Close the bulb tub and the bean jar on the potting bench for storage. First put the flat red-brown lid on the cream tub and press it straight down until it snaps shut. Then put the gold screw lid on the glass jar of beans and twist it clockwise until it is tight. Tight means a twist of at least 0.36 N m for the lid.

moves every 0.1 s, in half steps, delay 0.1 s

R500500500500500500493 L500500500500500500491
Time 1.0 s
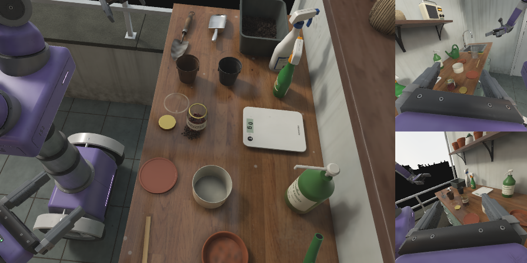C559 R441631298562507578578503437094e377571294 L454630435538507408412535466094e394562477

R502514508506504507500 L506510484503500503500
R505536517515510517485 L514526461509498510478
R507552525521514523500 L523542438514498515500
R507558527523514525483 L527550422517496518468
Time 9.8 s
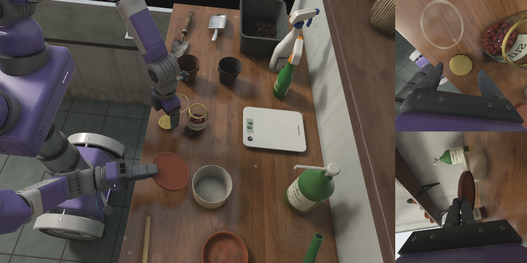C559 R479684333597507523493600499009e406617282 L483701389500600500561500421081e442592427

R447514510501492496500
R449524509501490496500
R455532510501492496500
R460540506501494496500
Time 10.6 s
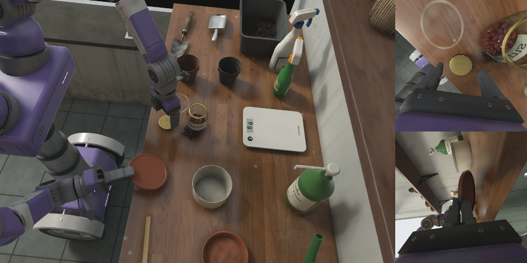C559 R461697336595501532499600500009e401633278 L483701389500600500561500421081e442592428

R490538501500498500500
R492530500
R494526502
R494526502
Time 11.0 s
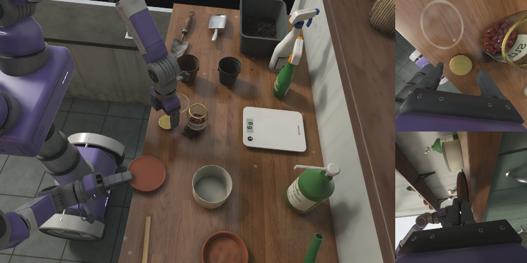C559 R458706336594500534500600500008e400641279 L483701389500600500561500421081e442592428

R494522500
R491514498
R491508496501500502518
R493504496
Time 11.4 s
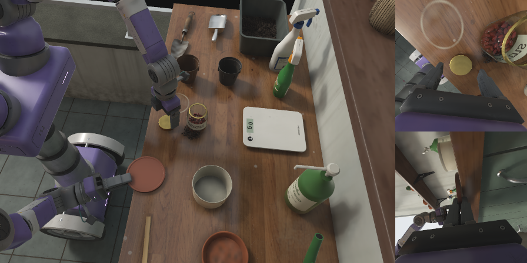C559 R457710337594499534501600500008e399645280 L483701389500600500561500421081e442592428

hold
R500502500499500502500
hold
hold
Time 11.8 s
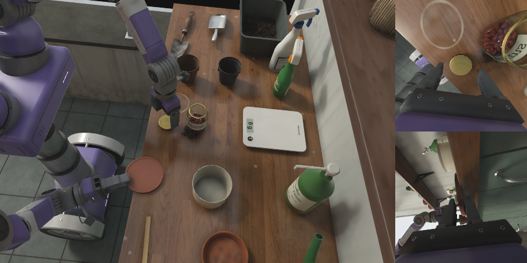C559 R456710336594500534500600500026e398646279 L483701389500600500561500421081e442592428

hold
hold
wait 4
R504500499
R508500498500500500474
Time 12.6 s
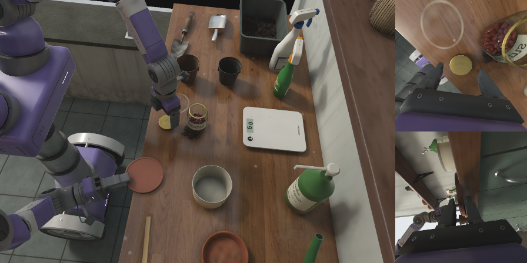C559 R456710336594500534500600500026e399645279 L483701389500600500561500421081e442592428

Re509496504
hold
hold
R500498500
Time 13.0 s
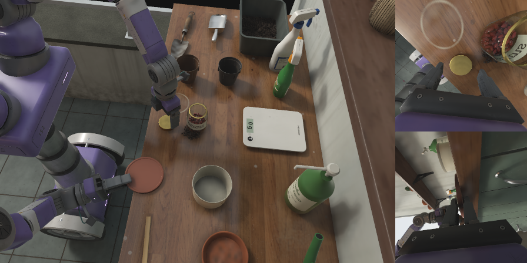C559 R457710336594500534500600500010e400645280 L483701389500600500561500421081e442592428

hold
hold
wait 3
R500496500
R504470501
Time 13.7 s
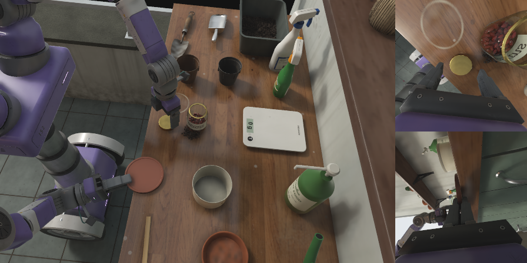C559 R457710336594500534500600500008e400645280 L483701389500600500561500421081e442592428

R512440499501502502500
R522418496499504502500
R532410496499506502500
R546420494499506504500
